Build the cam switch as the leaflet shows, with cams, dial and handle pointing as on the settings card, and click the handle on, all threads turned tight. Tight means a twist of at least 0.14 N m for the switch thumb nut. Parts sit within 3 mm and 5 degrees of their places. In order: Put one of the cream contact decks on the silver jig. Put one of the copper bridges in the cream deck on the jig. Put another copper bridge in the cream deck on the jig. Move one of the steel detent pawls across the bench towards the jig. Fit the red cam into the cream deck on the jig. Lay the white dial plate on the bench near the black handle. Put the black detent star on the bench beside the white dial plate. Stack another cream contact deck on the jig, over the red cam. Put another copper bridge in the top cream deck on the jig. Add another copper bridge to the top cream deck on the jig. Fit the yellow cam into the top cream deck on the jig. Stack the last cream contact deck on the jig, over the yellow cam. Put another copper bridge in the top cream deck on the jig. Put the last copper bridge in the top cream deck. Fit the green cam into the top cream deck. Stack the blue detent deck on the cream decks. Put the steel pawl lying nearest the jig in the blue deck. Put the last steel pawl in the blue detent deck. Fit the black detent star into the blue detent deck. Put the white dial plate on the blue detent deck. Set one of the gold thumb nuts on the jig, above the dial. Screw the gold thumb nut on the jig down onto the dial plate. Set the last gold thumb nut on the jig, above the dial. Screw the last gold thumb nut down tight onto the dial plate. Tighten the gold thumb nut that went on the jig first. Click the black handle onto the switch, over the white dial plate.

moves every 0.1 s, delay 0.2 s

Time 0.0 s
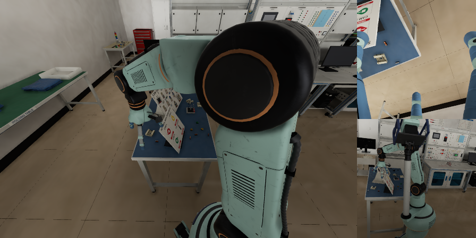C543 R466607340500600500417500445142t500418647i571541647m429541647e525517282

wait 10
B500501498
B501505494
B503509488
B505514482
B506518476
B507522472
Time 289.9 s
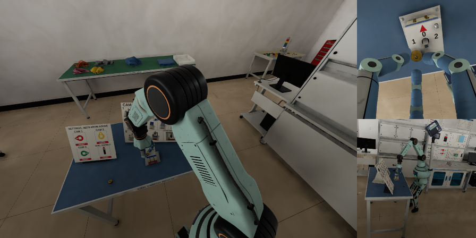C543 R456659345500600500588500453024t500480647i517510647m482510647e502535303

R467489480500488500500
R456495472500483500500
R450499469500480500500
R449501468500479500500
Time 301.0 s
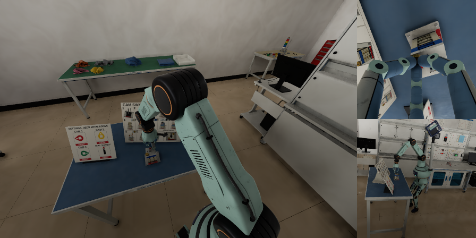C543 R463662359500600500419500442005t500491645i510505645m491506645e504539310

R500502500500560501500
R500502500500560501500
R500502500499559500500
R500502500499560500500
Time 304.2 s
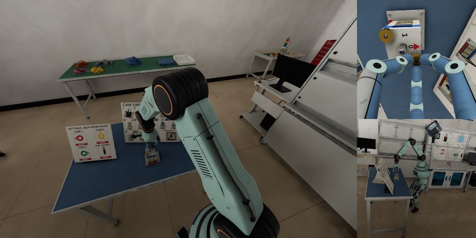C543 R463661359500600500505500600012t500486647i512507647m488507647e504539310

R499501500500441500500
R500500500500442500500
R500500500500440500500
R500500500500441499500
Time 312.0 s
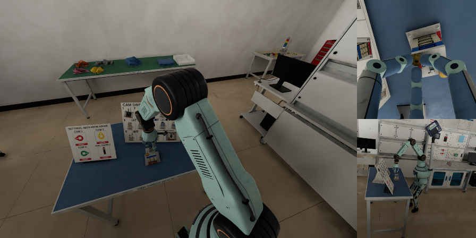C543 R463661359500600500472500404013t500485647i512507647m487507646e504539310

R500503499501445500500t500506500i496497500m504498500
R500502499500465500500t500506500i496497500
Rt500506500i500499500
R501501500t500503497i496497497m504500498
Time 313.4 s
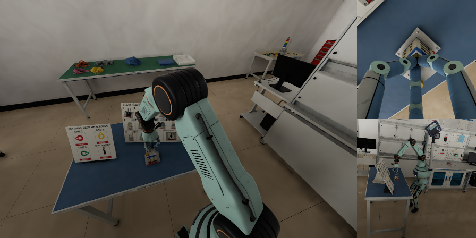C543 R463662359500600500539500408005t500492645i510506646m490504646e504539310

R500502500500558500500
R500502500499560500500
R500502500499560500500
R500502500500562500500
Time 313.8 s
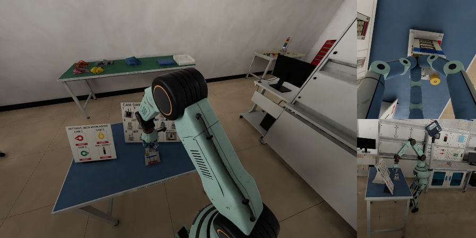C543 R463662359500600500458500409005t500492645i510506646m490505646e504539310

R500502500500561500500
R500502500500561501500
R500502500500560501500
R500502500499560500500
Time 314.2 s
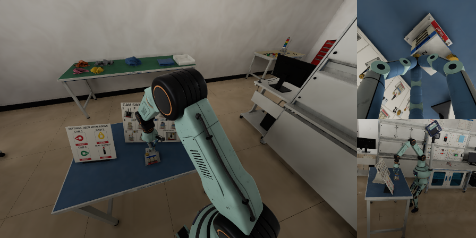C543 R463662359500600501406500467005t500492645i510506646m490505646e504539310

R500502500499560500500
R500502500500560501500
R500502499500560501500
R500502500500560500500
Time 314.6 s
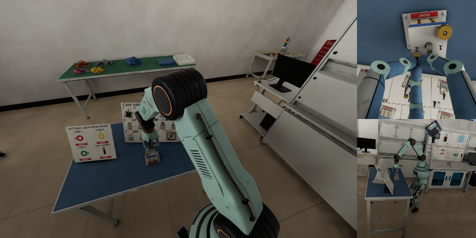C543 R463662359500600500421500562005t500492645i510506646m490505646e504539310

R499502500500560500500
R499502500500560501500
R500502500500560501500
R500502500500561500500
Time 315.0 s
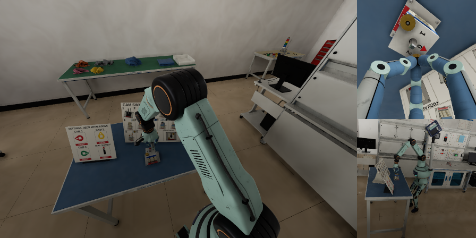C543 R463662359500600500487500599005t500492645i510506646m490505646e504539310

R499502500500561500500
R499502500500560501500
R500502501500561501500
R500502501500560500500
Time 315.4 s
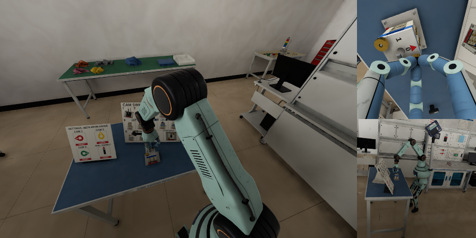C543 R463662359500600500577500564005t500492645i510506646m490505646e504539310

R500502500500560500500
R500502500500561500500
R500502501500561500500
R500502501500556500500
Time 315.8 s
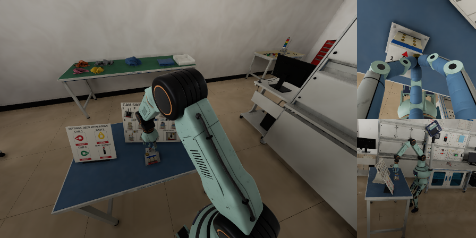C543 R463662359500600500600500491005t500492645i510505646m490505646e504539310

R500501500500536500500t500501499i495497497m505498497
R500499500500510500500t500497500i499500499m501500499
R500499501500479500500t500495501i502502501m498502501
R500498501500454500500t500494502m497503501
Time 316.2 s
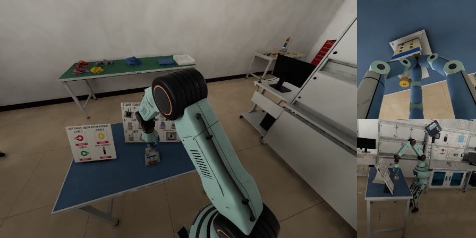C543 R463662358500600500585500447006t500491645i510506646m490505645e504539310

R500499500500443500500t500496501
R500500500500441500500
R500500500500441500500m499500500
R500500500501441500500
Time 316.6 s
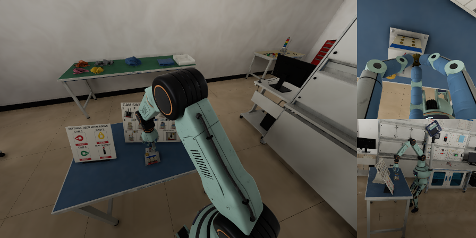C543 R463662359500600500598500518013t500486647i512507647m488507646e504539310

R500500500501441500500
R500500500500441499500
R500500500500441499500
R500501500500442500500
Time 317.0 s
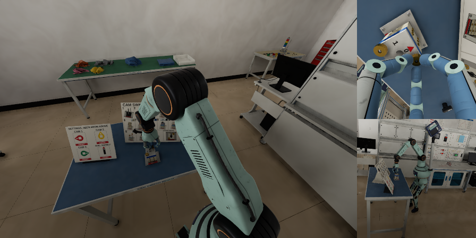C543 R463661359500600500547500588013t500486646i512507647m487507646e504539310

R500500500500441500500
R500500500500441500500
R500500500500441500500
R500500500500441499500
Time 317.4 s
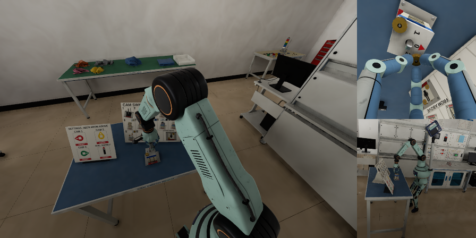C543 R463662359500600500461500592013t500486646i512507647m487507646e504539310

R500500500500441499500
R500500500500442500500
R500500500500441500500
R500500500500440500500
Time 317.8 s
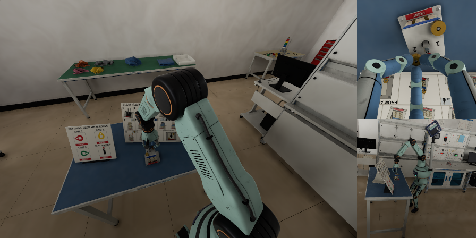C543 R463662359500600500404500528013t500486646i512507647m487507646e504539310

R500501500500440499500
R500501500500442499500
R500500500500442500500
R500500500500441500500
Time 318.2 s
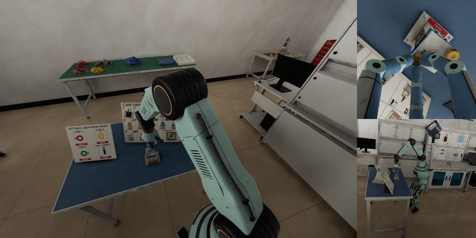C543 R463662359500600500425500434013t500486646i512507647m487507646e504539310

R501500500500441500500
R500501500500441500500t500499500i502501500m499501500
R500502500501441500500
R500502500501444500500t500505500i495497500m504498500
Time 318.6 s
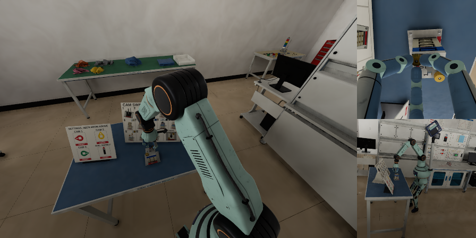C543 R463662359500600500493500400013t500485646i512507647m487507646e504539310

R500501500500466500500t500505500i496497500m504498500
R500501500500488500500i499499499
Rt500501499i496497498m503500499
Rt500504497i493495495m507498496
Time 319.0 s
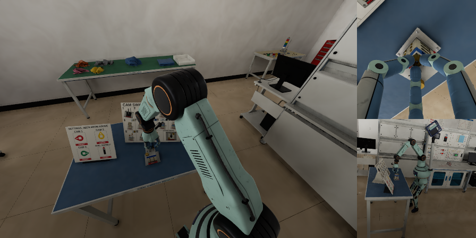C543 R463662359500600500545500411010t500488647i512508648m488505647e504539310

Rt500505497i491494496
Rm507498497
R500502500t500503499i492495496m507497497
hold
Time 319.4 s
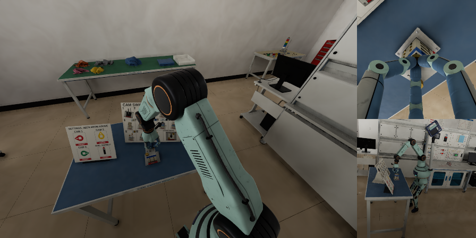C543 R463662359500600500546500411005t500491645i509505646m490504646e504539310

hold
R500502500500525500500
R499502501500550500500
R500502501500559500500
R500502501500560500500
R500502501500561501500m507497496
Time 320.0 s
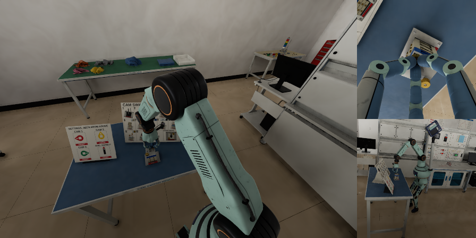C543 R463662359500600500490500400005t500491645i510505646m490505646e504539310

R500502501500560501500
R500502501500561500500
R500502501499561500500
R500502500500561500500
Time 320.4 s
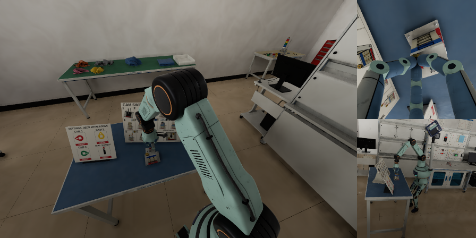C543 R463662359500600500416500445005t500491645i510504646m490505646e504539310

R501502500500560500500
R501502500500560500500
R501502500500561500500
R501502500500560501500
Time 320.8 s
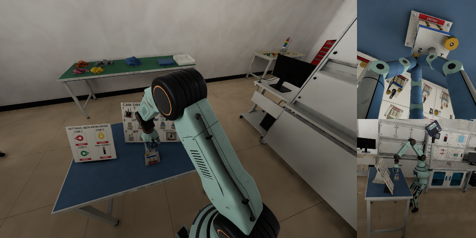C543 R463662359500600500402500521005t500491645i510504646m490505646e504539310

R501502500500561501500
R500502500500560500500
R500502500499561500500
R500502500499560500500
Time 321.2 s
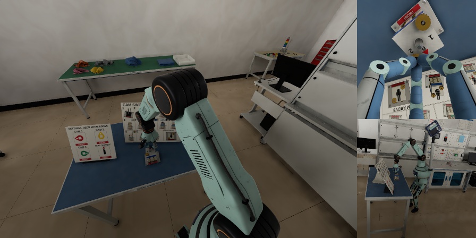C543 R463662359500600500465500594005t500491645i510504646m490505646e504539310

R500502500500561500500
R500502499500561500500
R500502499500561500500
R500502499500560500500
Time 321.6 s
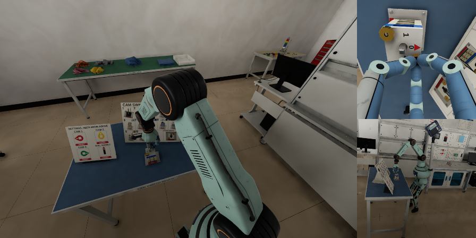C543 R463662359500600500552500586005t500491645i510504646m490505646e504540310

R500502499500561500500
R500502500500560501500
R500502500500560501500
R499502500500560500500
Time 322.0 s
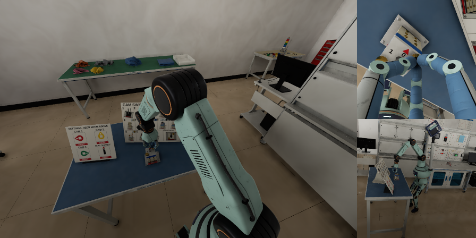C543 R463662359500600500597500524005t500491645i510504646m490505646e504539310

R499502500500556500500
R499501500500536500500t500501499i494498497m505498497
R499499500500510500500t500497501i499501500m501500500
R499499500500478500500t500495502i502503501m498502501
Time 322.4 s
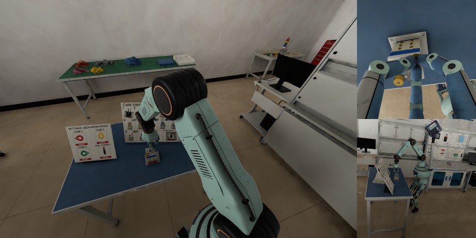C543 R463662359500600500582500443005t500491645i510504646m490505646e504539310

R500498500500454500500t500495502m497502501
R500499500500444500500i503502500
R500500500500442500500
R500500500500442500500i501501500
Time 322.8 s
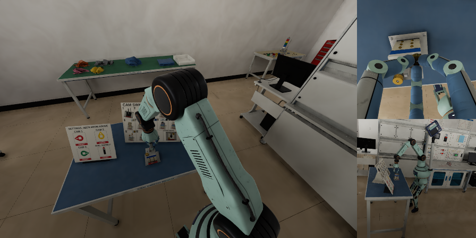C543 R463662359500600500599500485011t500487647i511506647m489507646e504539310

R500500500500441500500
R500500500500442500500
R500500501500442500500
R500500501500441499500
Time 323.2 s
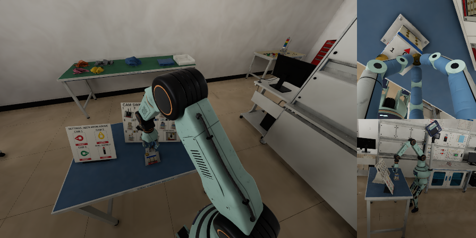C543 R463662359500600500574500567013t500486647i513507647m487507647e504539310

R500501500500441499500
R500501499500441500500
R500500499500441500500
R500500500500441500500
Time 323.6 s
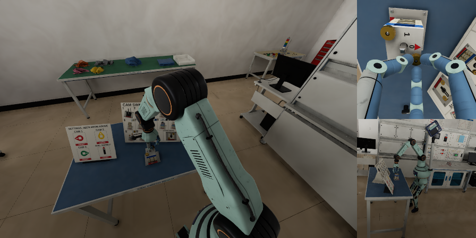C543 R463662359500600500484500599013t500486647i513508647m487507647e504539310

R500500501500441500500
R500500501500441500500
R500500500500441500500
R500500500500442499500
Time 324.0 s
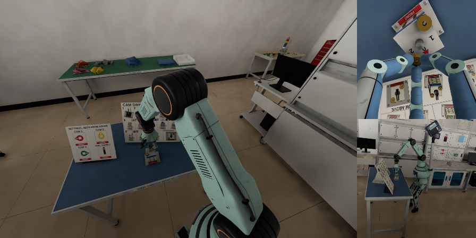C543 R463662359500600500413500549013t500486647i513508647m487507647e504539310

R500500500500441499500
R500501499500442500500i500499500
R501501499500441500500
R501500500501440500500
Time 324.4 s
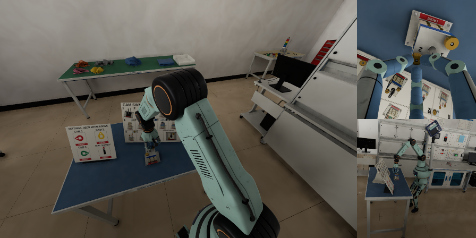C543 R463662359500600500407500464013t500486647i512507646m487507647e504539310

R500500500501441500500
R499500500500442500500
R499500500500442499500t500498500i501501500m499501500
R500501500500441499500
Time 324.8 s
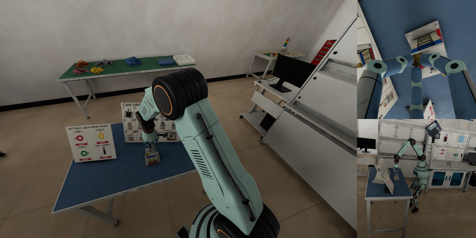C543 R463662359500600500460500409013t500486647i512507647m487507647e504539310

R500503500500445500500t500506500i496498500m504497500
R500502500500466500500t500506500m504497500
R501501500500488500500t500506500i500499500m505498500
Rt500503498i497497498m504500498
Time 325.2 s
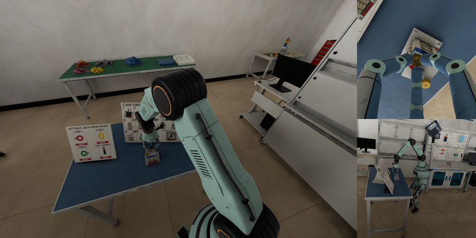C543 R463662359500600500542500409010t500488648i511508647m488505647e504540310

Rt500506496i493494495m508498495
Ri493495496m508497495
Rt500507497i492495496m508496496
Rt500505498i492496496m508496496
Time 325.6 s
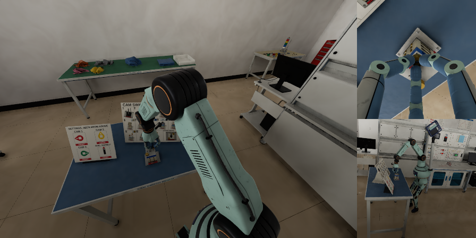C543 R463662359500600500543500410005t500491645i510505646m490505646e504540310

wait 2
R500502500500525500500
R500503500500549500500
R500503500500558500500
R500503500500561500500
